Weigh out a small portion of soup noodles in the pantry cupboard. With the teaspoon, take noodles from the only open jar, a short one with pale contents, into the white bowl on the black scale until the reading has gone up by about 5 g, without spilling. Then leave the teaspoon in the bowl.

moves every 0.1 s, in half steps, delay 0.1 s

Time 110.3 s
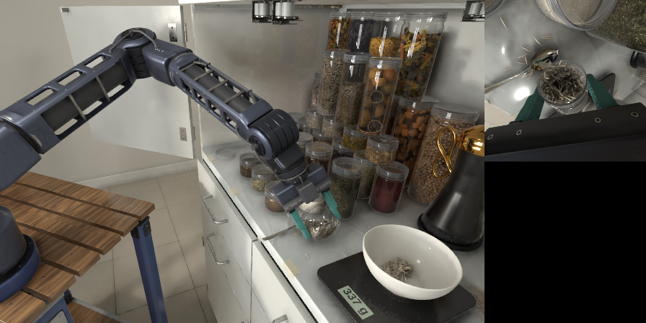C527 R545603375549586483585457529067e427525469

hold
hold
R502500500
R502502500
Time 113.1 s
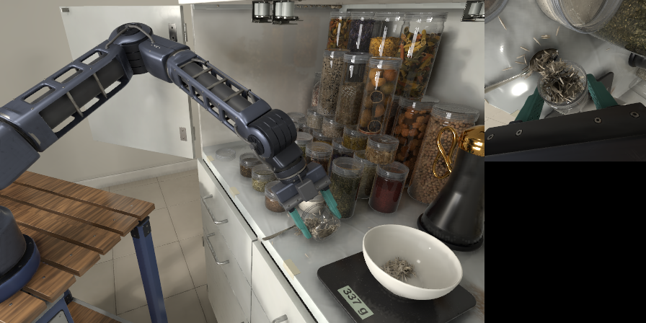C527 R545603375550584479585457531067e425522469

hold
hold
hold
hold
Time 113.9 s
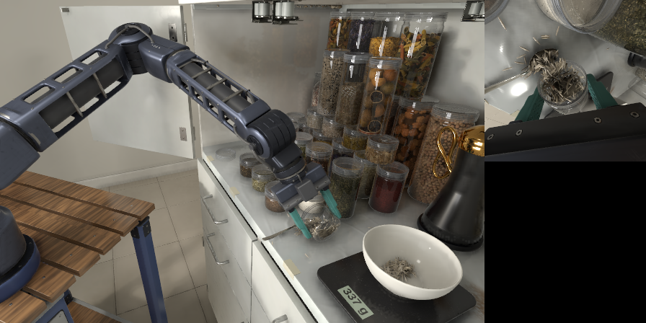C527 R545603375551583479584457531067e425522469

hold
hold
R500500500502500502500
R498500498504500502500
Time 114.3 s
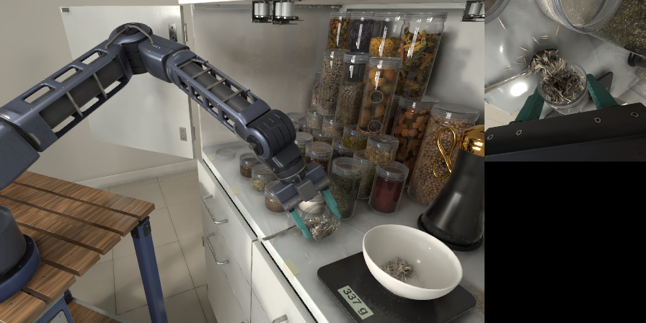C527 R545603375551584479585457531067e425522469

R498500498508498503500
R498500498513498505500
R498500498517500508500
R498498498519500508500
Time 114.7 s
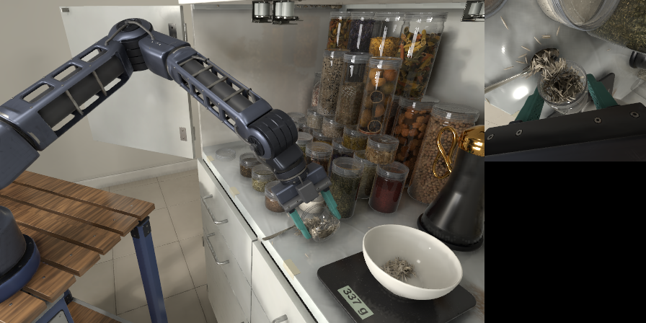C527 R544603375548586485586457529067e427518466

R498498498523500508500
R498498498527502507500
R498498496533504507500
R496498498539504506500
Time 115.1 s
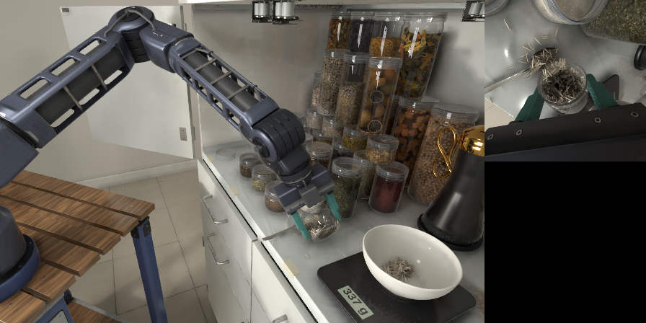C527 R544603375544590498588457522067e432510458

R496494498543506504500
R496494500544510502500
R496492500542514498500
R494494499542516496500
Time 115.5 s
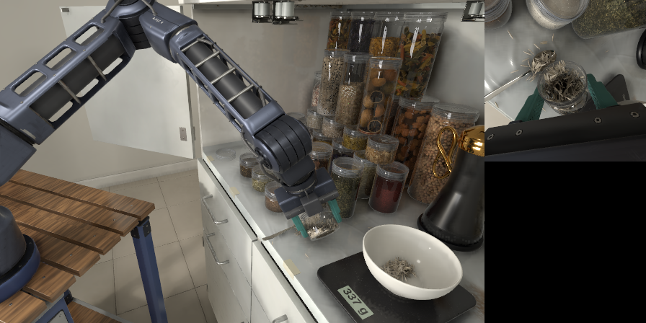C527 R544602375543589516589455508067e437502449

R494494501540518494500
R494494499540520494500
R494494501540520494500
R494494499540522494500
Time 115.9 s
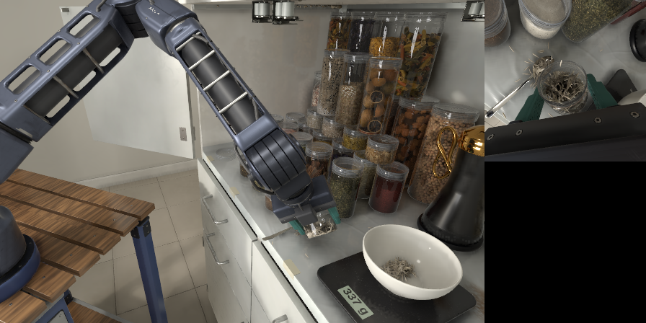C527 R543601375549582531587453487067e440495439

R496496500538522496500
R498498496538524498500
R503500492536526500500
R505504487534528501500
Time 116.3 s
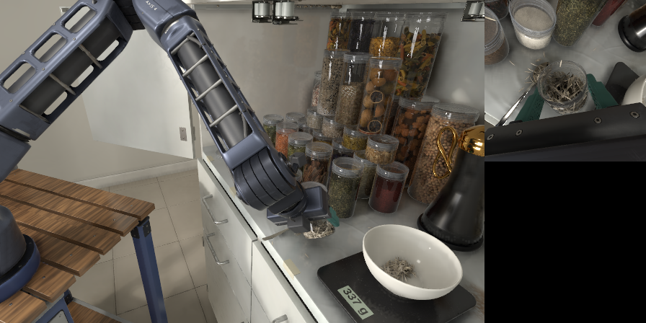C527 R542601374555572542583457465067e442490431

R505504487532528503500
R505506487532530503500
R507504487533530505500
R507506489533530505500e518512494
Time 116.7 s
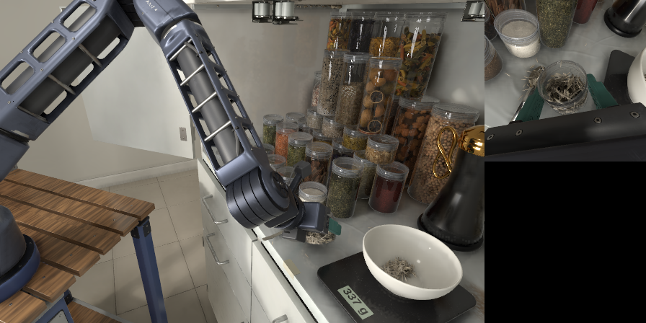C527 R543602372562564545575467443067e446488425

R507504489532530503500e519526510
R507506491532530503500e517528512
R507502491532530503500e515526513
R507504491532530503500e516528515
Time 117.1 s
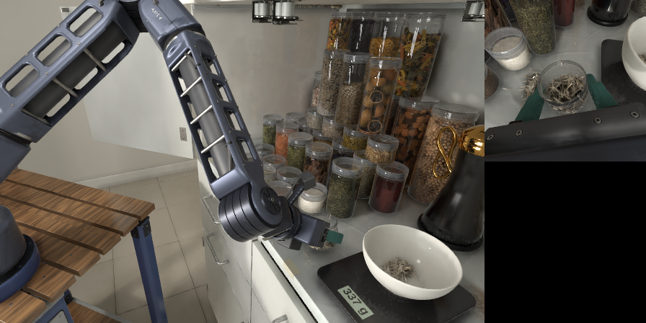C527 R544603370570556545562484423067e449492425

R507508493530526503500e513524511
R508512495526522503500e514516501
R506514495516514502500e513518505
R502512498e510524515
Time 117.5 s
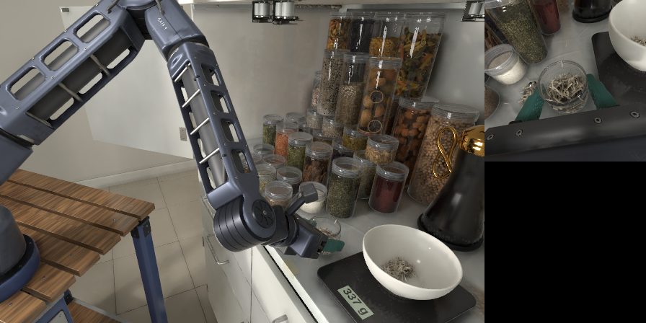C527 R546604369574550544552498415067e451495426

R500508500e506520518
R500504500500502500512
hold
R500500500500500500500
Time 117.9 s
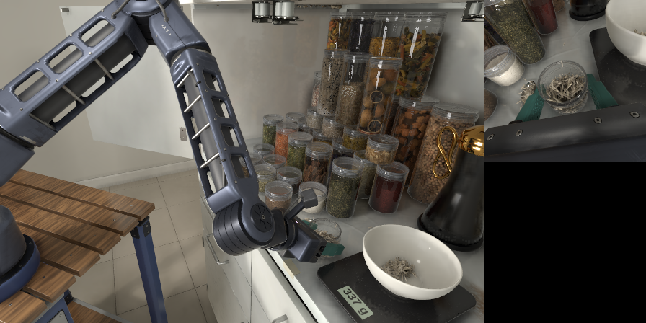C527 R546606369575550543550499413067e452498429

hold
hold
hold
hold
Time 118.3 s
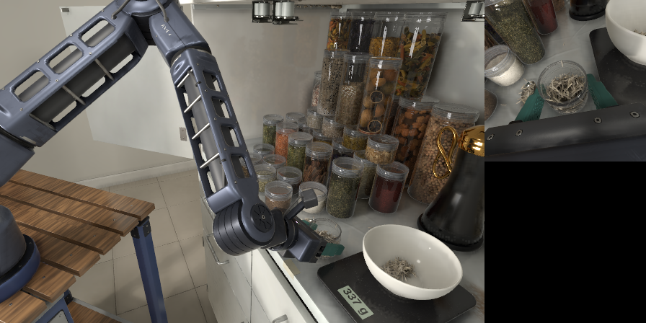C527 R546606369575550543550499414067e453498429

hold
hold
hold
hold
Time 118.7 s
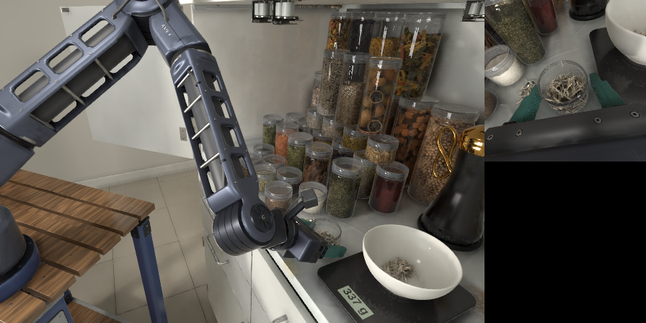C527 R546606369575550543550499414079e453498429

hold
R489492493
R475480487
R449462471
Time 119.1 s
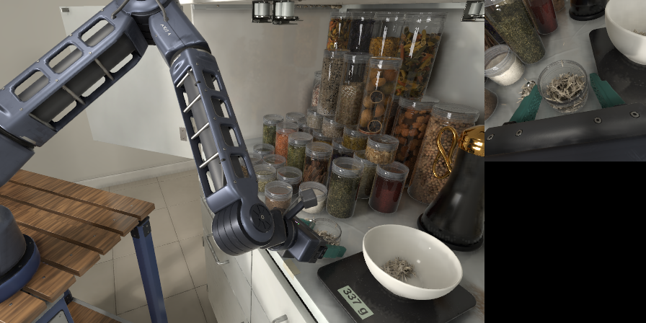C527 R544604368575550543550499413079e452497428

R428450467500500500477
R423462490500506502500
R429488529498510504460
R444514566499514506460
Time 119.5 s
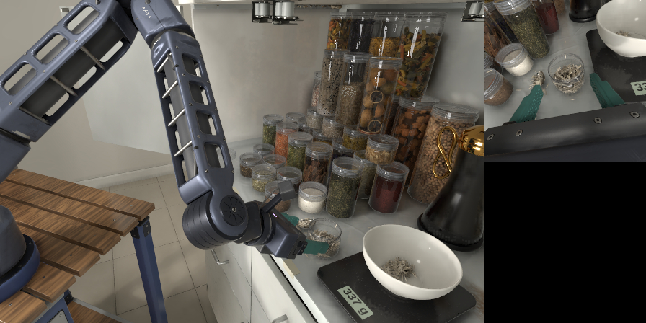C527 R533598365576550542549499413079e447490426

R456532581497514508460
R471542569499512506462
R483546548498508504500
R492540523
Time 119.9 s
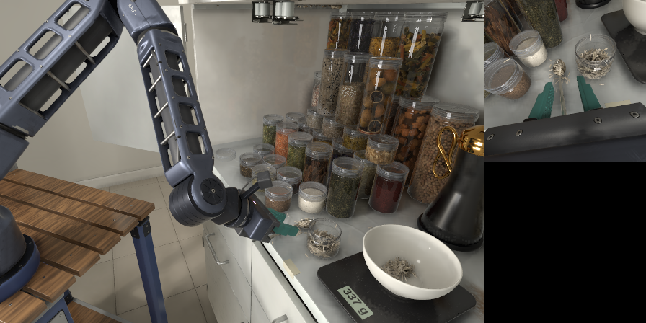C527 R526605378577554535541500409038e435489439

R497526510
R498514502
R500506500
hold
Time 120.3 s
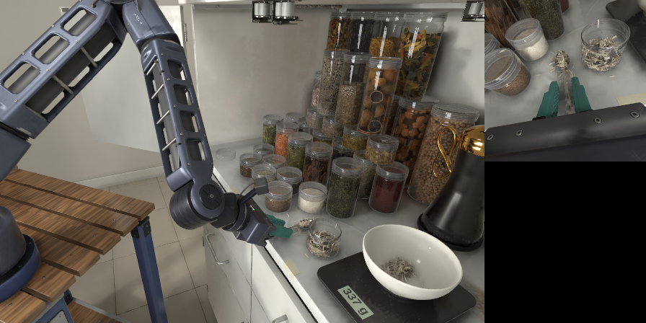C527 R525608379577554534541500409022e436492440

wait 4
R500498500500500500478
hold
hold
hold
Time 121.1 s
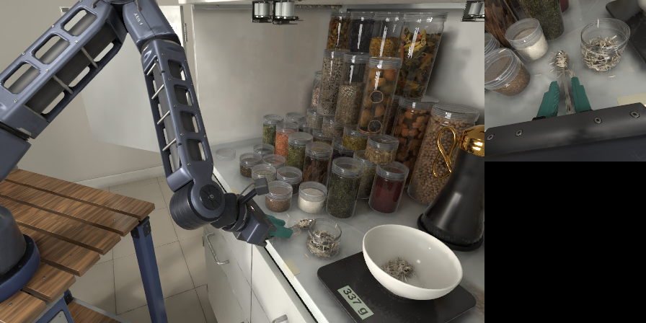C527 R526608379577554534541500409012e436492440

hold
hold
R500496498
R500486498
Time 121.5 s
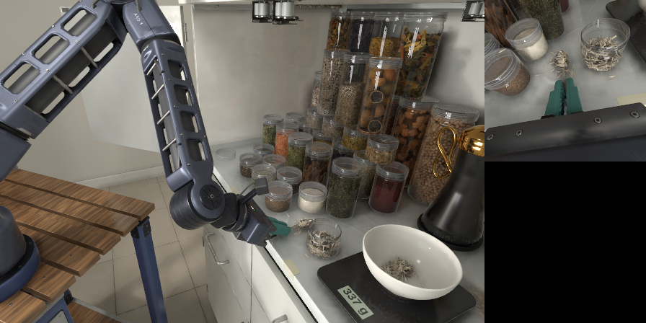C527 R526608379577554534541500409006e436492440

R502468496502500498500
R503446494502500496500
R505430487501500494500
R507418485503500494500
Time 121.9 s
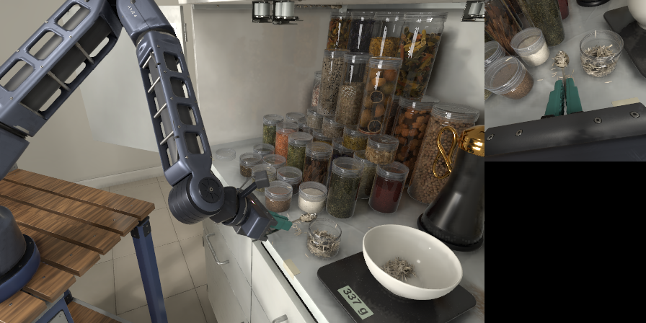C527 R526600378578553535541500409006e432486438

R512418477503500494500
R521420466
R533432448
R542448435500500502500
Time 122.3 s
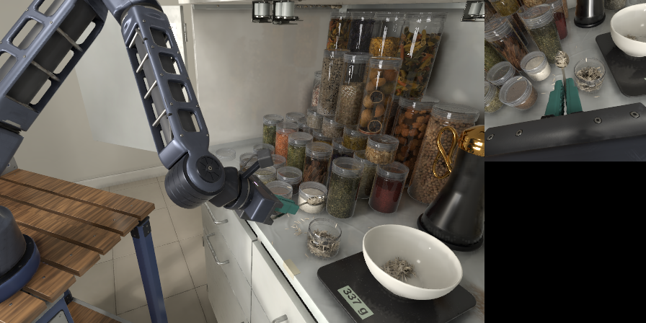C527 R528588374579550535541500409006e428479433

R550464423498502504500
R554478418
R556484416496500504500
R556488416497500506500
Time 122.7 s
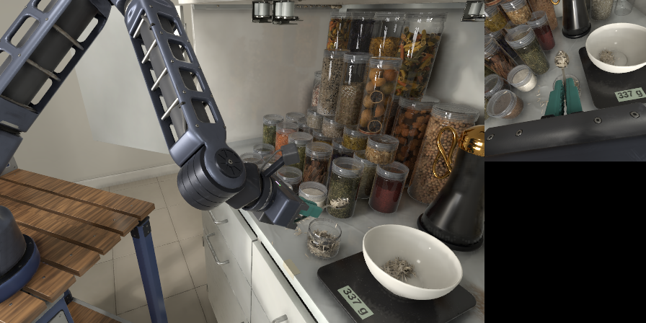C527 R538582359578552535540500409006e436478423

R558488414497500506500
R558488414497500506500
R554490422491500509500
R552496434479498514500
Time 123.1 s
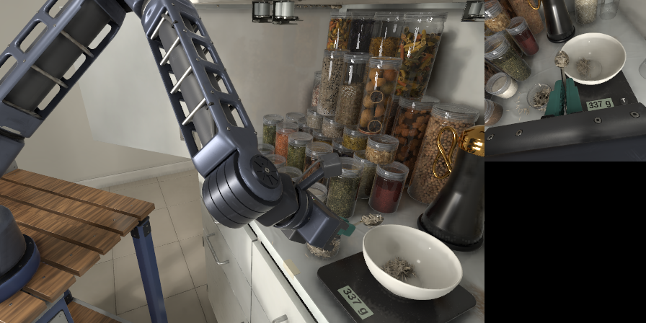C527 R548580344575557533541500409006e446482415

R544500453470496517500
R537506468464494520500
R528510483460494520500
R525510489460494522500
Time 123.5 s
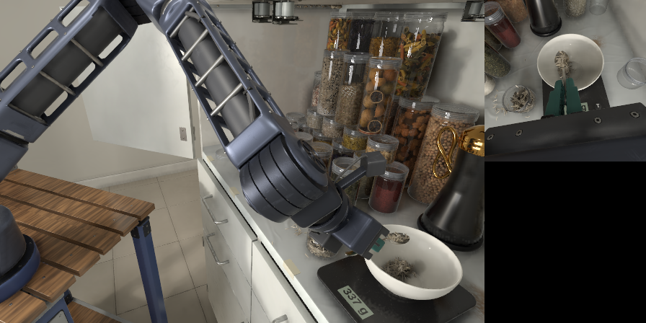C527 R555580338568569525544489411006e450486417

R524512496460494520500
R524512498460492520500
R520512498457490514500
R516508498459486508500
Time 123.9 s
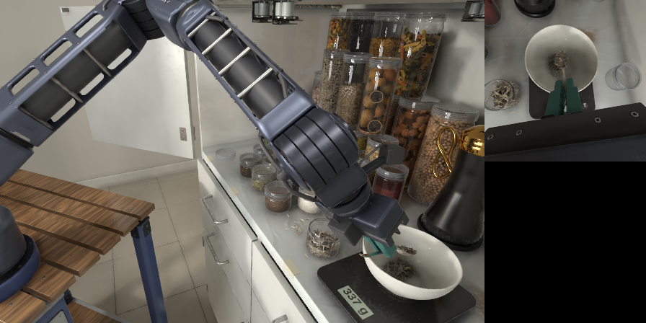C527 R559583337558581509550473418006e452494425

R510506499458482502500e499548550
R506504497460478498500e497542547
R504504500461476496500
R502504498461476494500
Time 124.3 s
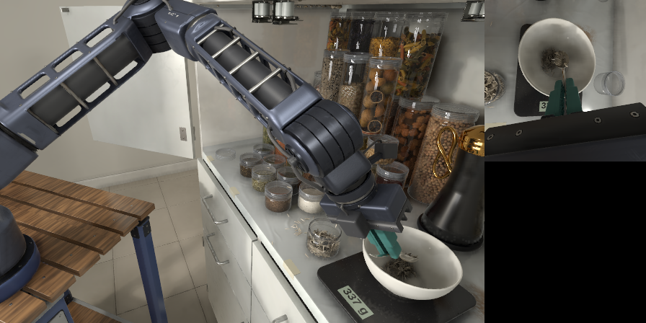C527 R561584337557582495559455433006e452503434

R504504502461476494500
R504504500461476494500
R504504500461476494500
R502504500461476494500
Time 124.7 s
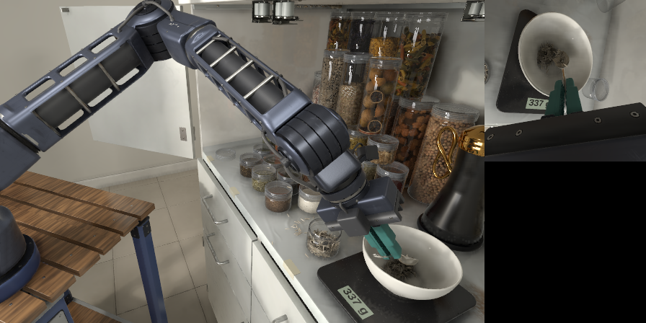C527 R561585337562577485566438457006e450510442

R502504500461476494500
R502502502463478494500
R502502500469480493500
R502502500475486494500
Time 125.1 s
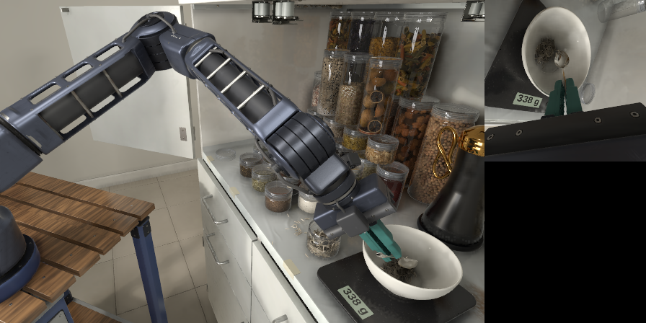C527 R562585337567570477568429481006e449517448

R502502500486490497500
R500500500492496499500
hold
hold
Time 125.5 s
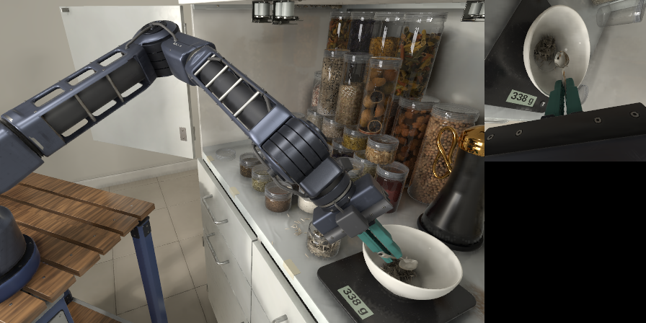C527 R562586337569568475567427489006e449520451

R500500500
Re502506502
hold
hold
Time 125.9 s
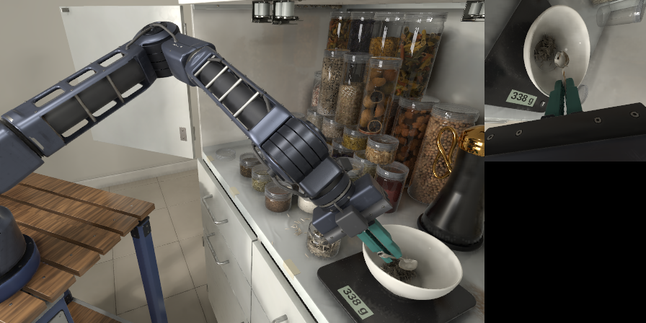C527 R562586337569568475567427489006e449521451

R500500500504502502500
R500500500508506503500
R500500500517512506500
R500502502523518508500
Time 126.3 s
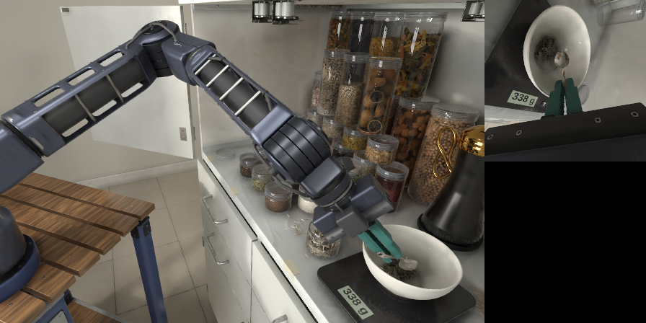C527 R562586337568569476568428485006e449520450

R502502502529522511500
R502504502531524511500
R500502500531524513500
R500502500531524511500
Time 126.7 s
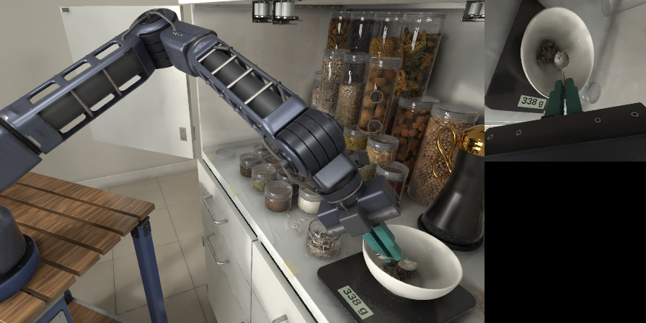C527 R562586337561577480569436465006e450514445

R500502502531524513500
R502502502531524513500
R502502500531524513500
R502502502531526511500
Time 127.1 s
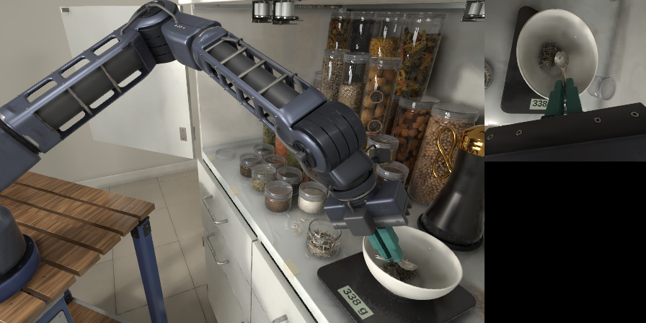C527 R562587337551585488566452442006e453509438

R500502500531526511500
R500502504531524511500
R500504502533524513500
R500504502533524513500
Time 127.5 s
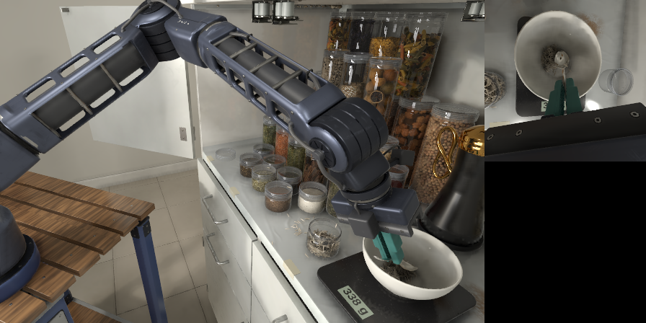C527 R562587338544590497558469425006e457507432

R500502502533524513500
R500502502531524511500
R502502502531524511500e520496464
R502504502529524511500
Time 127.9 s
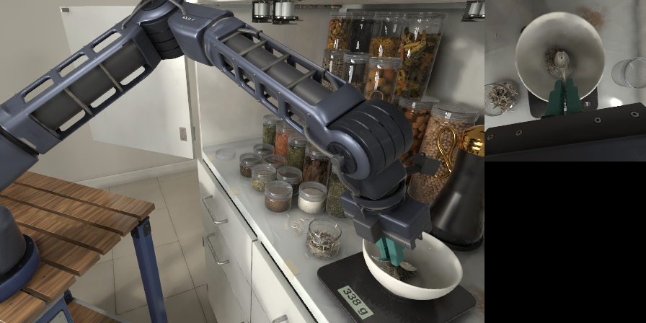C527 R562588338538592507549487414006e460505426

R502512502523518508500
R502520504514510503500
R502520502508504499500
R502514502
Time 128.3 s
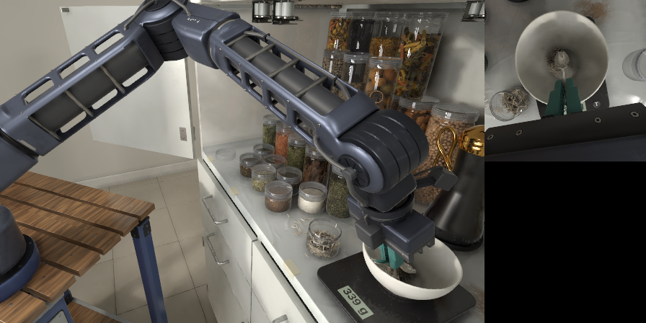C527 R563591338536592516541500409006e463505421

hold
R500504502500500498516
hold
R500500500
